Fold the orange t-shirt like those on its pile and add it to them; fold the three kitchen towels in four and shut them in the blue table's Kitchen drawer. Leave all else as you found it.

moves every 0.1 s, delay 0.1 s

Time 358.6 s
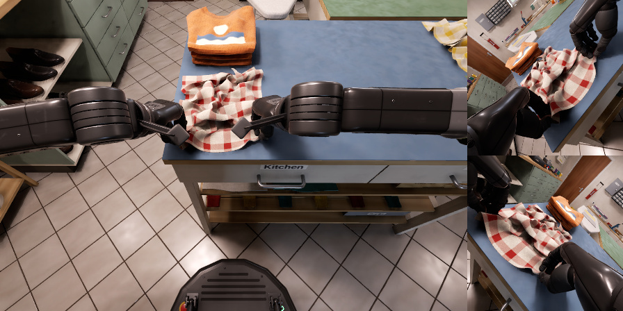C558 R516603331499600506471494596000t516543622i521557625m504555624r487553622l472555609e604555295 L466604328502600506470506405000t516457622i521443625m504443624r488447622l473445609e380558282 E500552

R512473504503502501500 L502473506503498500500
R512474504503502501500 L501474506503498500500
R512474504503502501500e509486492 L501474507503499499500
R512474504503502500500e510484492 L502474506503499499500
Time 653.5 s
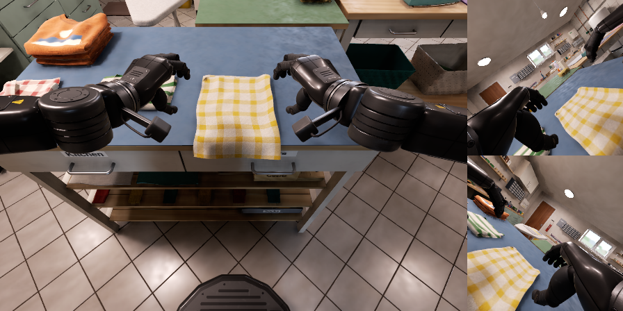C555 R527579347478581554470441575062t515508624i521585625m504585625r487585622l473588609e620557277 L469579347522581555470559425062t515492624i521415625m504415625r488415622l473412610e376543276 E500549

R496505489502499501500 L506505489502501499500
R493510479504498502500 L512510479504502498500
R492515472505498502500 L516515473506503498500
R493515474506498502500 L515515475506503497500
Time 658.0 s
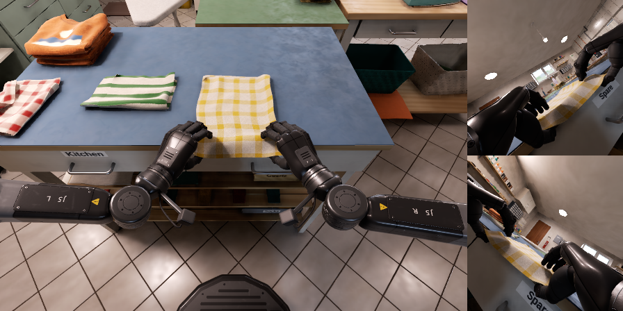C555 R521611335465565568470424557037t515520624i521572625m504572625r487572622l473576610e620582267 L480611335536564567470577443036t515479624i521428625m504428625r488428622l473422610e381572279 E500549

R501497498t500504500i500495500m500495500r500495500l500497500 L499497498t500496500i500504500m500505500r500504500
R501497498t500504500l500497500 L499497498t500496500i500503500r500503500l500503500
R501497497t500504500i500495500m500495500r500496500l500496500 L499497498t500496500i500504500m500505500r500504500l500506500
Rt500504500i500497500l500496500 L499498498t500496500l500504500
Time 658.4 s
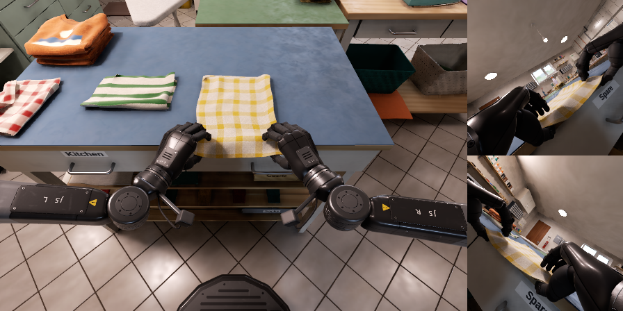C555 R522610334465565568470424557027t515525624i521567626m504567625r487567622l473572610e621582267 L480610335536564567470577443027t515475624i521433625m504433625r488432622l473427610e381571279 E500549

R501498498t500504500i500496500m500495500r500496500l500496500 L499498498t500496500i500505500m500505500r500505500l500504500
R501498498t499504500i500497500l500495500 L499498497t500496500m500503500l500505500
R501498497t499504500i500495500m500495500r500495500l500495500 Lt499496500i500505500m500505500r500505500l500505500
R501499497t500504500l500494500 L499499497t499496500m500503500l500506500
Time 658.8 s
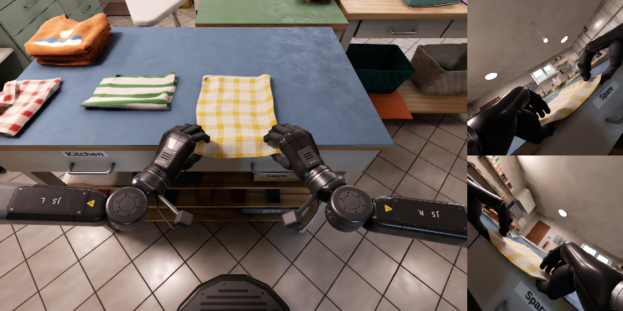C555 R522609334465565568470424557017t515530624i521562626m504562625r487563622l473567610e621581266 L480609334536564567470577443017t515470624i521438625m504438625r488438622l472433610e380571278 E500549

R501499497t500504500i500495500m500495500r500495500l500494500 L499499497t500496500i500505500m500505500r500505500l500506500
R501499497t500505500l500495500 L498499497t500496500l500506500e499497500
R501499497t500505500 L498499498t500496500
Rt500504499i500497499r500494500l500493500 Lt500497499i500502499r500505500l500506499
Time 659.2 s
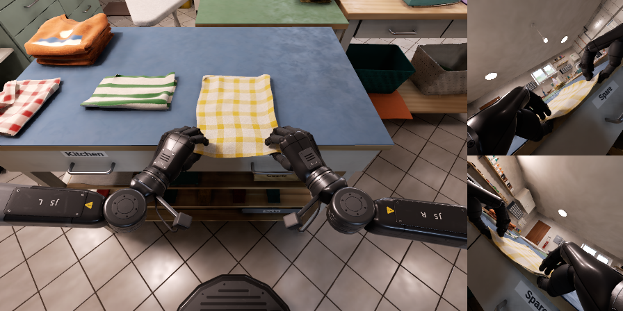C555 R523609333465565568470424557007t515535624i521557626m504557625r487558622l472560610e622581265 L479609333536564567470577443008t515466624i521443625m504443625r488442622l472440610e380570278 E500549

Rt501508497i500494498m500497499r500493500l500493500 L500499499t501492497i500505498m500502499r500506500l500507499
Rt501509497i500493498m500496499r500493499l500494499 Lt501489496i499506498m500504499
Rt501509497i500494498 Lt501490497i499505499
R500499499t501509497m500497499 L500499499
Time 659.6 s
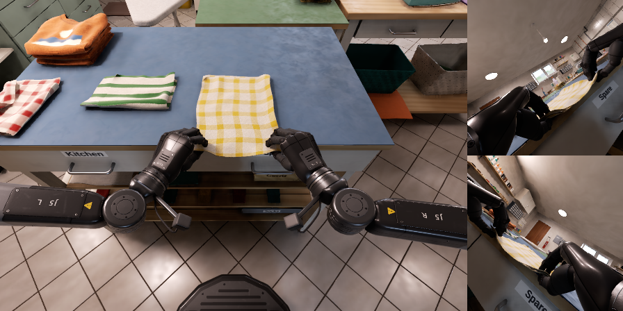C555 R523609333465564568470424557001t516538623i521554625m504556625r487550621l472553609e622581265 L479609333536564568470577443001t515461623i520445625m504445625r488448622l472447609e380570278 E500549

Rt501510497i499494498l500499500 Li500506498r500501500
L499500499t501491497m500503499l500501500
R500500499m500496499 Lr500501500
Li500506498
Ri500493498r500499500l500499500
Rt501511496m500496498
Lr500501500
hold
Ri499493497
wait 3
R500493502499500500500 L500493502499500501500
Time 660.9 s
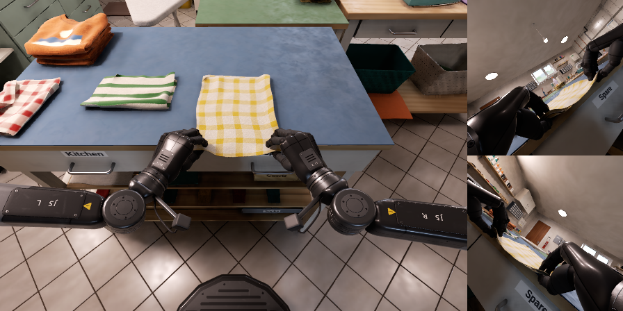C555 R523609333465564568470424557001t515538624i521554625m504555625r487549621l472551609e622581265 L479609333536564568470577443001t516461623i521445625m504445625r488450622l472448609e380570278 E500549

R500486505497500499500 L500486506497501502500
R500480508496500498500 L499480510496501502500
R500480510496501498500 L499479512496501502500i499506498
R500479513497501498500e499482513 L499479514497501502500
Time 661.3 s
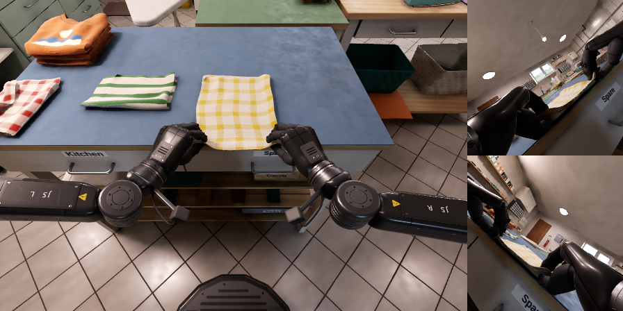C555 R523604335466568565469426560001t515539623i521554625m504555625r487549621l472551609e622577268 L479605335536567565468574441000t516461623i521445625m504446625r488450622l472448609e379565278 E500549

R500477515496501498500 L499478516496501502500
R500474520494501496500 L499475520494500504500i500506498e501470507
R499471523492500495500 L499471524492500505500t501491497e504462509
R500469528491500495500 L500469529491500506500e508456511
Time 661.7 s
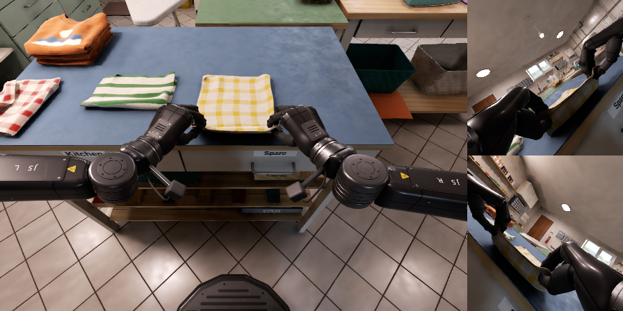C555 R523596341469573561467432565001t515539623i521554625m504555625r487549621l472551609e621568274 L478596342533573560464568436000t516461623i521445625m504446625r488450622l472448609e380554281 E500549

R500469532490500495500 L500469532490500505500t500491497e510456510
R500472533490500495500 L500472532490500505500i499507498e513458510
R500477532490500495500 L499477531490500505500m501502499e517458510
R500483529490500495500 L499483528491500506500l500501501
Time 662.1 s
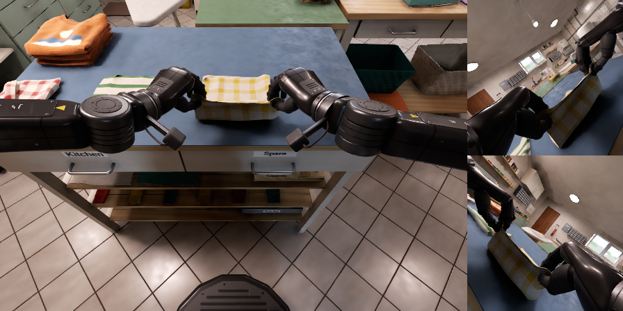C555 R522585353474582550462443573001t515539623i521554625m504555625r487549621l472551609e617554282 L478586354528582549460557428000t516460623i521445625m504446625r488450622l472448609e384538285 E500549

R500488526491501495500 L499487526491499506500t500490497r500501500
R500493524491501495500 L500493524491499505500
R500495524491501495500 L500494524491500505500m500503499
R500495524491500495500 L499496523491500505500i499508497
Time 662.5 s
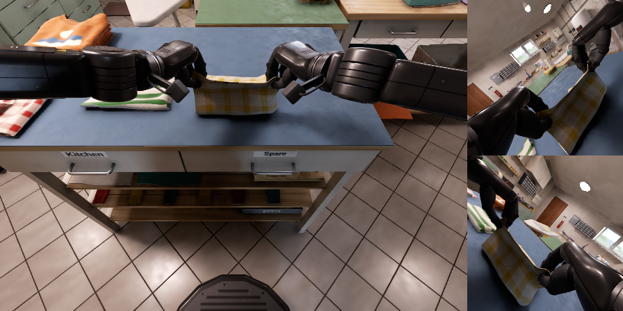C555 R522582363480590540459455580001t515539623i521554625m504555625r487549621l472551609e611545288 L478582364522590539457545422000t516460623i521445626m505446625r488451622l472449610e393525288 E500549

R500498523491500495500 L499497523491500506500e528475509
R500500523492500495500 L499501522492499505500r500501500l500501500e526484510
R500506523492500496500 L499505522493500505500t500490496e524493512
R500511523493500496500 L498511523493500504500e522501514
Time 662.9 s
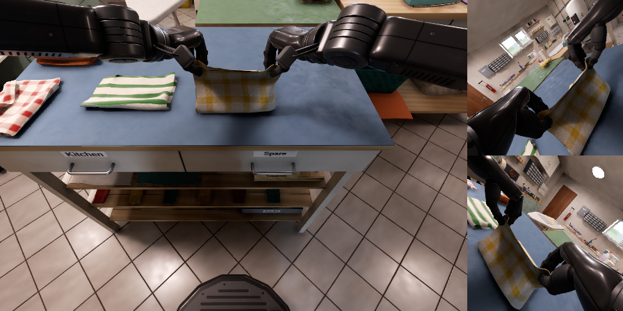C555 R522581372485595529457468584001t515539623i521554625m504555625r487549621l472551609e604540293 L478581373516595528454532417000t516460624i520445626m504447624r488451622l472449610e403517292 E500549

R500516523493501496500 L499516523493500504500e517513516
R501520522493501496500 L499521522493500504500e514523518
R501523522493501496500 L499523521494500505500e513529519
R500524521494500496500 L498524520493500505500e514531519
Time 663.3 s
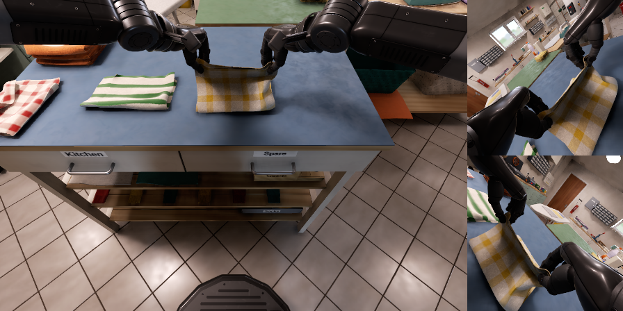C555 R522587381489598519456478587001t515539623i521554625m504555625r487549621l472551609e596540298 L478587382512597519452523415000t516460623i520445626m504448624r488452622l472450610e410523298 E500549

R500522520494500496500 L499524519493500505500e517529517
R501522520493500496500 L498522519493500504500e521525516
R501521520493501496500 L499521518494500504500e522527516
R501519518494501496500 L499519517494499504500e524526515
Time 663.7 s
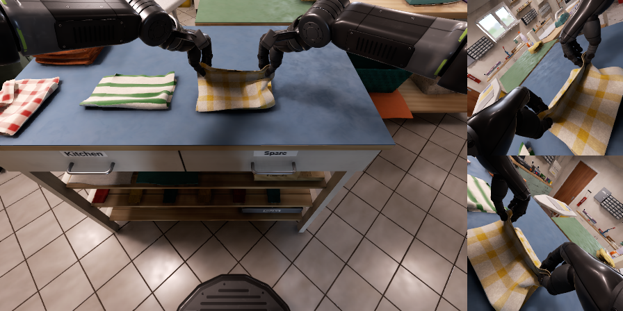C555 R522595389494599510455488588001t515539623i521554625m504555625r487549621l472551609e586544303 L478595390506599510451512413000t516460623i520445626m504448624r488452622l472450610e417533304 E500549

R501520515494500495500 L498522514493500505500e525527513
R501518513494500496500 L499518512493500504500
R501517511494500496500 L499516510494500504500
R502514508494501496500 L499513508494500504500
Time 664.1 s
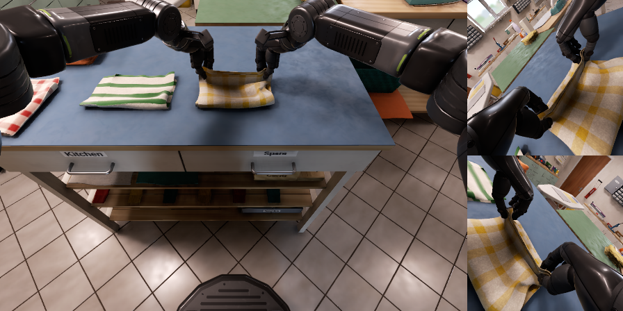C555 R521602394498600501454498589001t515539623i521554625m504555625r487549621l472551609e576548307 L478602395501600501451502413000t516460623i520445626m505448624r488452622l472450610e426541308 E500549

R501510506495500496500 L499511505495500503500
R501506504496500498500t500508498i500496499m500498499r500502501l500502500 L499507503497500502500t499493498i500506498m500499500r500497500l500498500
R501503503t500501500i500501500m500502500r500507501l499506501 L499504502t499500500i500501499m500496501r500493500l500497499
R501501502t499495501i500505500m500505500r501507500l501507500 L499500502t498506501i500496500m499492501r500488501l500490500
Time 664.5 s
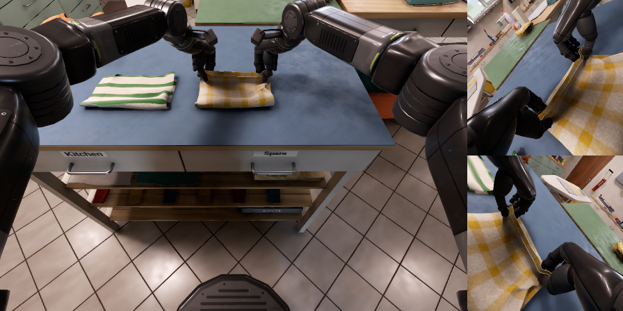C555 R522605397502600495454505589001t516539624i521554625m504555625r487550622l472552609e569550309 L478605398498600496451496413000t517460623i521444626m504448624r488450622l472449610e433545309 E500549

R501500502t499496501i500504500m501503500r500507500l500506500 L499499502t498505501i500498500m500495501r500492500
R500499502t499492500i500508500m500506500r500508500l500507500 L500499502t498510501i500493500m500493501r500492499l500490500
R499498501t500497500i500503500m500502500r500505500l500505500 L501499501t499504500i500498499m500497500r500497499l500496500
R499498501t500493500i500506500m500506500r500508500l500508500 L501499501t500507500i500494500m500493500r500493500l500493500
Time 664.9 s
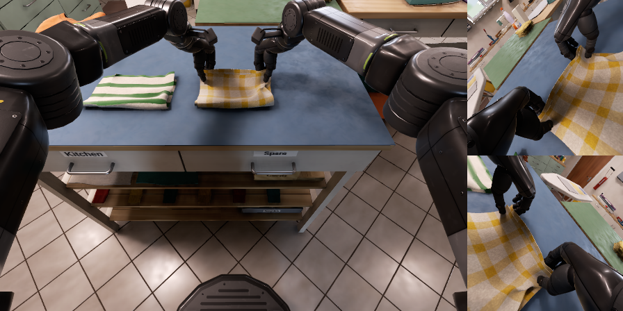C555 R522605399502600495455505589012t515533624i521561625m504560625r488560622l472561609e566551309 L478606399498600496451495413013t515467625i521439625m504440625r488439621l472438609e435547310 E500549

R500498501t500498500i500502500m500502500r500503500l500504500 L501498501t500501500i500499500m500498500r500498500l500497500
R500498501t500493500i500506500m500507500r500507500l500508500 L500498501t500506500i500493500m500494500r500494500l500493500
R500498501t500498500i500502500m500502500r500502500l500503500 L500498500t500502500i500498500m500498500r500498500l500498500
R500498501t500493500i500507500m500507500r500506500l500507500 L499498501t500507500i500493500m500493500r500493500l500493500
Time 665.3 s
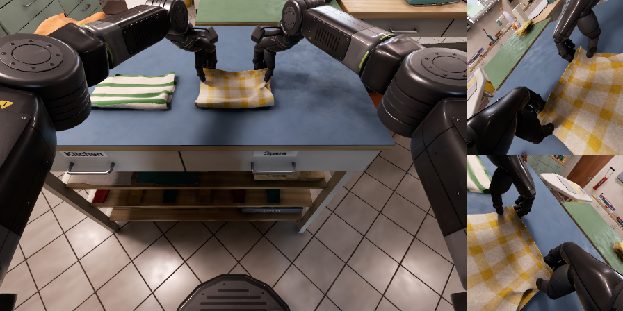C555 R522605400502600495455505589023t515528624i521566625m504566625r488567622l472569609e564551310 L478605400498600496451495413022t515472624i521435625m504435625r488434621l472432609e437548310 E500549

Rt500498500i500502500m500502500r500502500l500502500 Lt500502500i500498500m500498500r500498500l500498500
R501498500501500500500t500493500i500507500m500507500r500507500l500507500 L500498501t500507500i500493500m500493500r500493500l500493500
R501498501t500498500i500502500m500502500r500502500l500502500 L500498500t500502500i500498500m500498500r500498500l500498500
R501498501t500493500i500507500m500507500r500507500l500507500 L500498501t501507500i500493500m500493500r500493500l500493500
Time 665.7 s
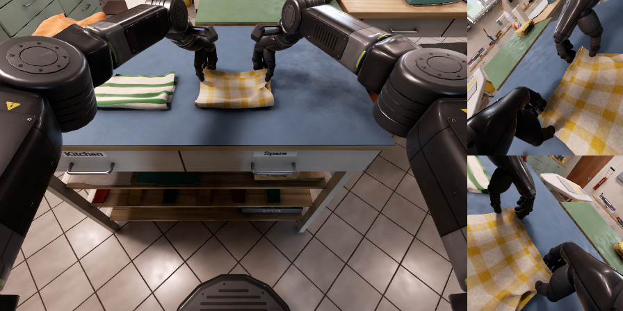C555 R522605400502600495454505589034t515523624i521572625m504571625r488572622l472574609e564551310 L478605402498600496451495413034t514477624i521429625m504429625r488428622l472426610e439548310 E500549

R500498501501500500500t500498500i500502500m500502500r500502500l500501500 L499498500501500500500t501502500i500498500m500498500r500499500l500498500
R501498500t500493500i500507500m500507500r500507500l500506500 L499498500t500507500i500493500m500494500r500494500l500493500
R501498500501500500500t500498500i500501500m500502500r500501500l501501500 L498497500502500499500t500502500i500499500m500499500r500498500l500499500
R501498500501500501500t500493500i500506500m500507500r500506500l501506500 L499498500t500507500i500494500m500493500r500493500l501494500
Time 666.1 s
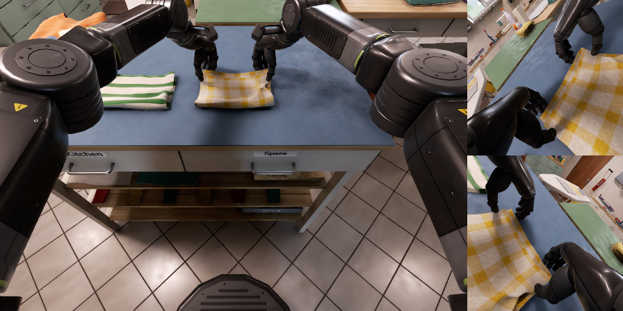C555 R522605401502600496454504589045t515518624i521577625m504577625r488578622l472579609e563552310 L477605403498600497451496413044t515483624i521423625m504424625r488423622l472420610e440549310 E500549

R501498501t500498500i500501500m500501500r500502500l500502500 L499498500t500502500i500499500m500498500r500498500l501499500
R501498501502500501500t500493500i500507500m500506500r500507500l500506500 L499498500t500507500i500493500m500493500r500493500l500493499
R501498500t500494500m500505500l500503500 L499497500501500499500t500506500i500494500m500495500
Rl500503500 Lt500505500m500495500r500495500l500495500
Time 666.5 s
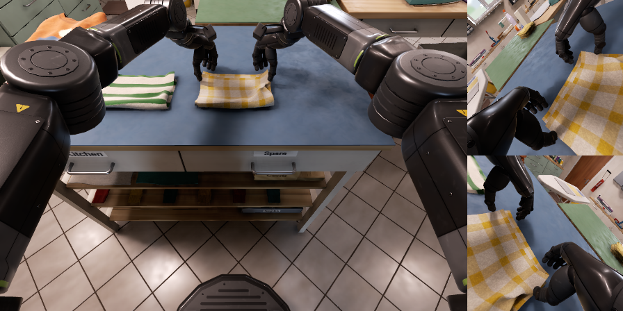C555 R523604403501600498454502589055t515512624i521582625m504582625r488583622l472585610e563552310 L477605404499600498451497413055t515488624i521418625m504418625r487417622l472415609e441550310 E500549

Rl500502500 Ll500499500
Ll501500500
hold
Ll500499500
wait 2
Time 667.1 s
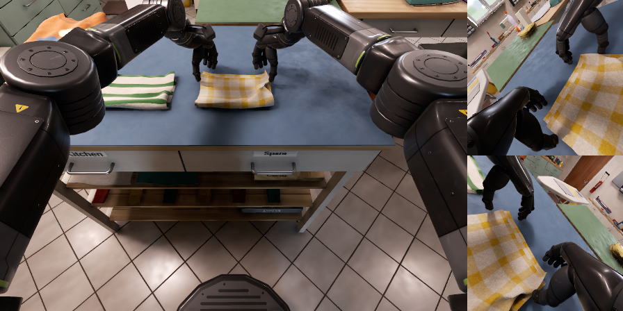C555 R523604403501600498454502589061t515508624i521585625m504585625r488585622l472588610e563552310 L477604404500600498451499413062t515492624i521415625m504415625r487414622l473412609e440550310 E500549

L500498496
hold
R500498497
hold
hold
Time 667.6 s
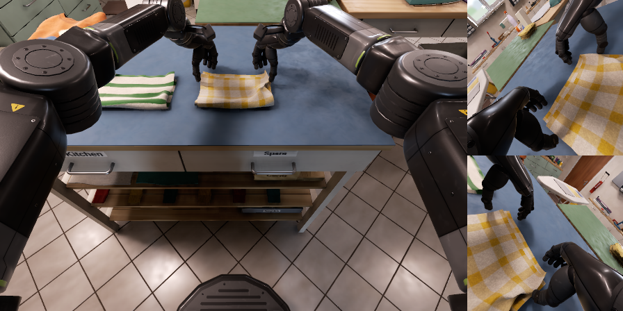C555 R523604403501600498454502589061t515508624i521585625m504585625r488585622l472588610e564552310 L477604403500600498451498413062t515492624i521415625m504415625r487414622l473412609e439549310 E500549

hold
R501491498501500501500 L499491497501500500500
R501483497502500501500 L498483497503500499500
R502476497503500501500 L497476497
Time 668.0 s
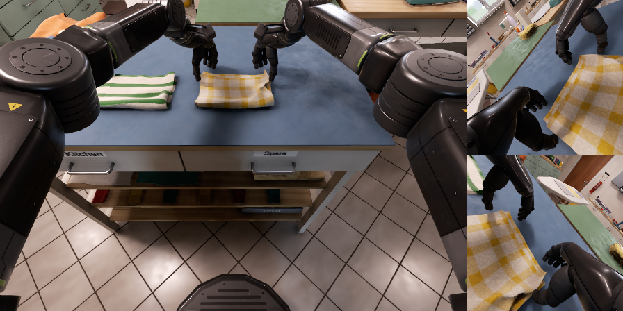C555 R523602402500600499455500589061t515508624i521585625m504585625r488585622l472588610e565550309 L477602403500600500451500413062t515492624i521415625m504415625r487414622l473412609e437547310 E500549

R501477496503500501500 L498478496503500498500
R502480497503500502500e509489497 L499479496503500498500
R502481496504500502500t500501500m500499500 L498481496504499498500t500499500i500501500r500501500l500501500
R502482494505501502500 L498482494505499498500m500501500e484484496
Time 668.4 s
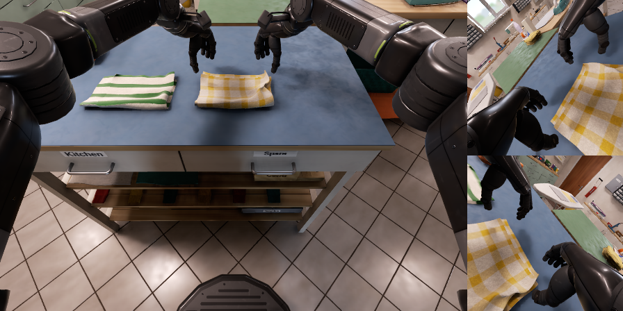C555 R524594402498600504455495589061t515509624i521585625m504585625r488585622l472588610e571546308 L476594403502600505451505413062t515492624i521415625m504415625r487414622l473412609e431542309 E500549

R503483491506502502500i500499500m501500500r500499500l500499500 L498484491505498497500m500501500r500502500l500502500
R504484486506502503500t500501500m500499500 L497483486506498497500t500495500i500502500m500502500r500501500l500501500
R504484481506502503500m500499500r500498500l500499500 L496484481506498497500t500498500m500502500r500502500l500501500
R504485475506502503500t501505500i500497500l500499500 L494485475506498497500t500496500i500502500r500501500
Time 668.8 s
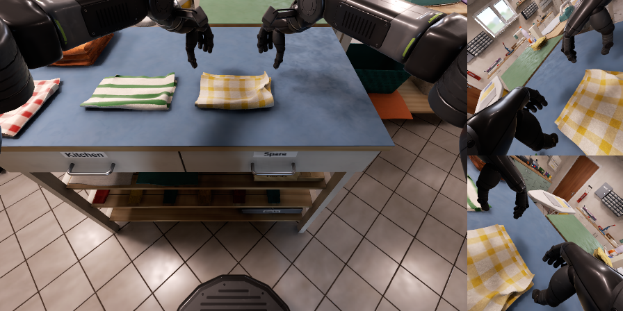C555 R525588398495599512457487589060t515509624i521584625m504584625r488584622l472586610e582542305 L475588399506599512454514412057t515488624i521417625m504416625r487416622l473414609e420534305 E500549

R504485470506502503500t500502500i500498500m500498500r500498500 L494485470506498497500t500499500m500502500r500502500l500501500
R506486465506502503500t500503500i500498500l500498500 L492486465506498497500t500496500i500502500r500501500l500501500
R506486461506502503500t500507500i500496500m500497500r500498500 L493487461506498497500t500501500i500501500m500501500r500502500l500502500e469477477
R507488457506502503500t500501500i500499500m500499500e535491477 L492488457506498497500t500501500m500501500r500501500e466483475
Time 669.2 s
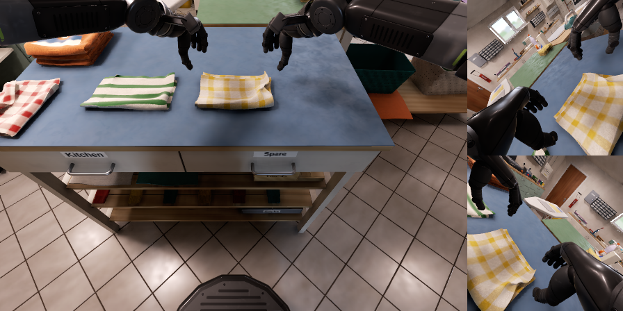C555 R527583386492597521461477589053t515514624i521581625m504582625r488582622l472584610e596538298 L473583387509597521457523413053t515486624i521419625m504418625r488418622l473416609e408523297 E500549

R507489453506502503500t500505500i500497500m500498500l500498500e534494475 L492488454506498496500t500501500r500502500l500502500e465489474
R507489450506502503500t500497500i500501500r500499500e534498473 L490488450506498496500t500495500i500503500m500501500r500501500l500501500
R507490447505502503500t500499500i500499500m500498500r500498500e532503473 L490490447505498497500t500498500i500502500m500502500r500502500l500501500
R508491444505502503500e531504471 L489492444505498497500t500497500i500502500r500501500
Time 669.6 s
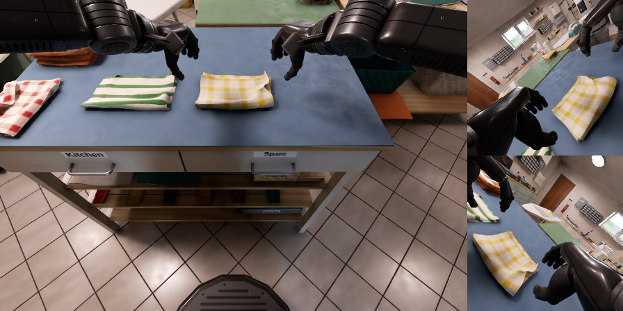C555 R530579368488595530464468588050t515515624i521580625m504580625r488581622l472582610e610537287 L469579369513595530461532414050t515485625i521421625m504419626r488419622l473418609e393521286 E500549

R508492446505502503500e527505472 L490492446505498497500t500501500
R505495463 L493495463504498498500
R502498483 L497497484
R500500498500500500500
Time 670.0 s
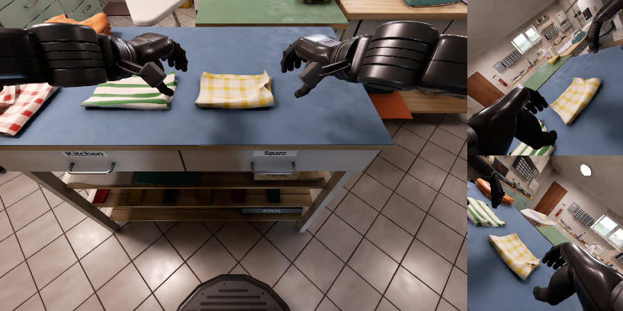C555 R532576354486593535467462586050t515515624i521579625m504580625r488580622l472582610e617538280 L467576355515592536464539415050t515485625i521421625m504420626r488420622l473418609e383525279 E500549

hold
hold
L500498498
R500498498 B500502500
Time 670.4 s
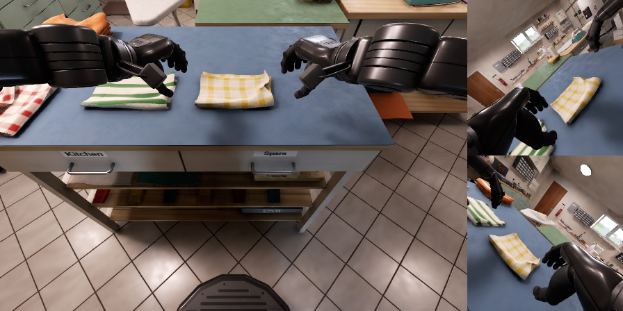C555 R531577353486593535467462586050t515515624i521579625m504580625r488580622l472582610e617538279 L466577355515593535464538415050t515485625i521421625m504420626r488420622l473418609e383524278 E500549

B500506500
B500513500
B500521500
B501528500
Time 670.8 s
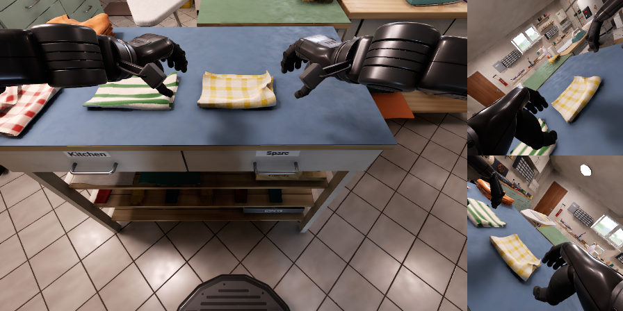C555 R531577354486593535467462587050t515515624i521579625m504580625r488580622l472582610e616538280 L466577355514593535464538415050t515485625i521421625m504420626r488420622l473418609e382524278 E500549

B501535500
B501541500
B500547500
B501552500
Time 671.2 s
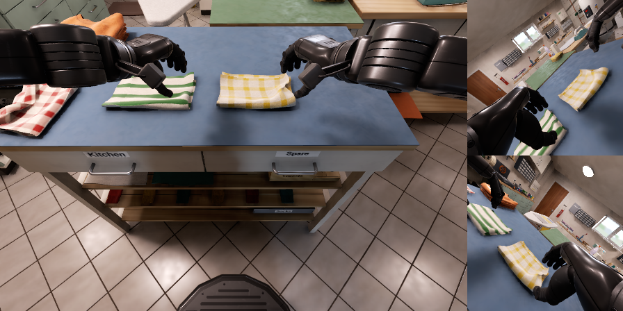C555 R531577354486593535467462587050t515515624i521579625m504580625r488580622l472582610e617538280 L466577355514593535464538415050t515485625i521421625m504420626r488420622l473418609e383524278 E500549

B501558501
B501563501
B501566501
B501569500
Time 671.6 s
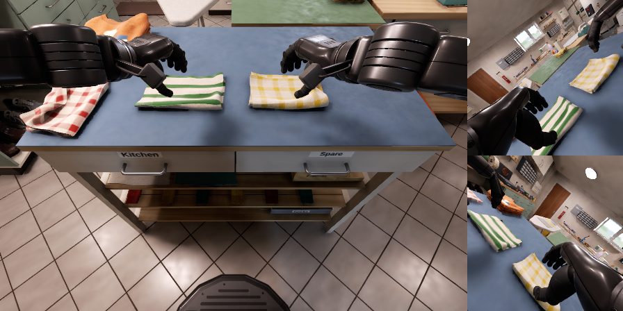C555 R531577354486593535467462586050t515515624i521579625m504580625r488580622l472582610e617538280 L466577355515593535464538415050t515485625i521421625m504420626r488420622l473418609e383524278 E500549

B501572500
B501573500
B501574501
B501574501
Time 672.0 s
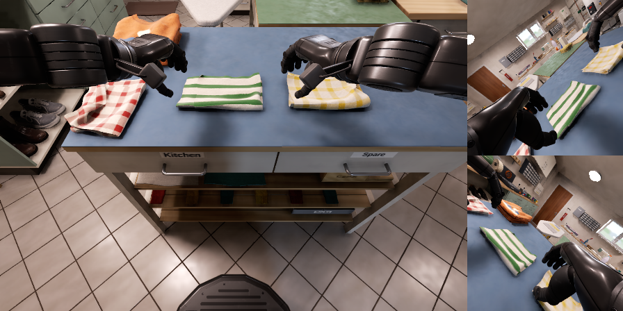C555 R532577354486593535467462587050t515515624i521579625m504580625r488580622l472582610e618538280 L466577355515593535464538415050t515485625i521421625m504420626r488420622l473418609e383524278 E500549

B501575500
B502573500
B501572500
B501568501
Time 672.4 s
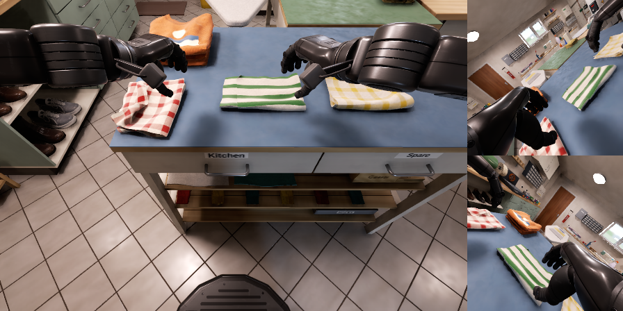C555 R532577354486593535467462587050t515515624i521579625m504580625r488580622l472582610e618538280 L467577355515593535464538415050t515485625i521421625m504420626r488420622l473418609e384524278 E500549

B501566500
B501561500
B501556500
R503500499500500500500 B501552501
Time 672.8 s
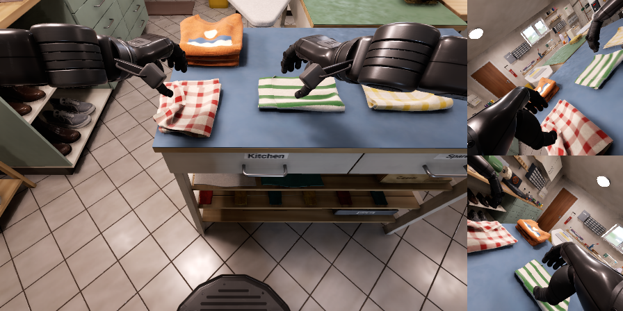C555 R532577354486593535467462587050t515515624i521579625m504580625r488580622l472582610e618538280 L467577355515593535464538415050t515485625i521421625m504420626r488420622l473418609e384524278 E500549

R502499499 B501546501
B500539500
B500533500
B501526500
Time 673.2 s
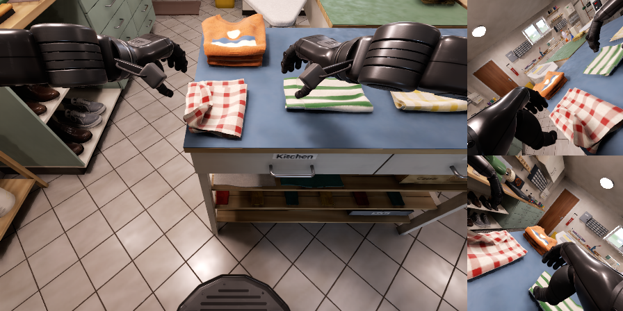C555 R532577354487593535467463587050t515515624i521579625m504580625r488580622l472582610e618538279 L467577355515593535464538415050t515485625i521421625m504420626r488420622l473418609e384524278 E500549

B501519500
B500511500
hold
hold
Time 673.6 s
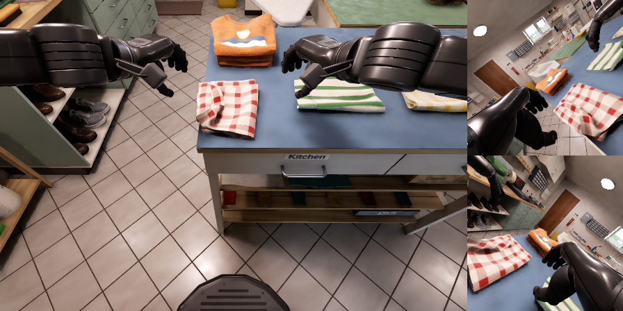C555 R532577354487593535467463587050t515515624i521579625m504580625r488580622l472582610e618538279 L467577355515593535464538415050t515485625i521421625m504420626r488420622l473418609e384524278 E500549

hold
hold
hold
hold
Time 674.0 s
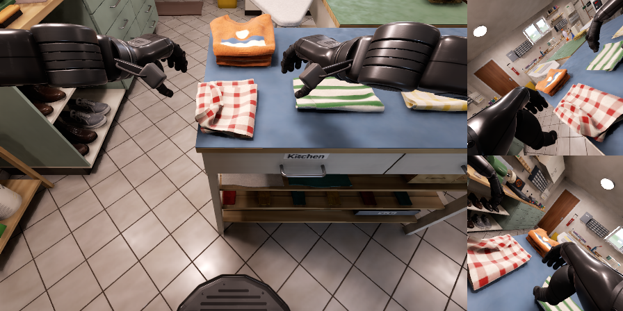C555 R532577354486593535467462587050t515515624i521579625m504580625r488580622l472582610e617538280 L466577355515593535464538415050t515485624i521421625m504420626r488420622l473418609e383524278 E500549

hold
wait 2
B500498503
B499493509
B498486519
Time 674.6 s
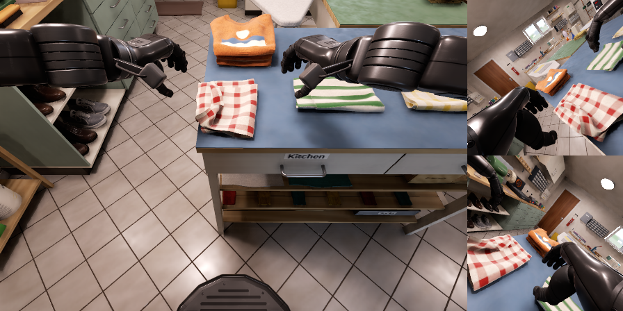C555 R532577354486593535467463587050t515515624i521579625m504580625r488580622l472582610e618538280 L467577355515593535464538415050t515485625i521421625m504420626r488420622l473418609e384524278 E500549

B496479529
B496472539
B495466548
B495459557
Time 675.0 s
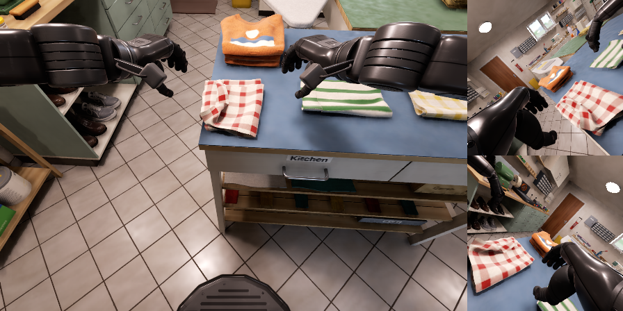C555 R532576354487593535467462587050t515515624i521579625m504580625r488580622l472582610e619538281 L467577355515592535464538415050t515485624i521421625m504420626r488420622l473418609e385524276 E500549

B494454564
B494449571
B494446576
B494442580
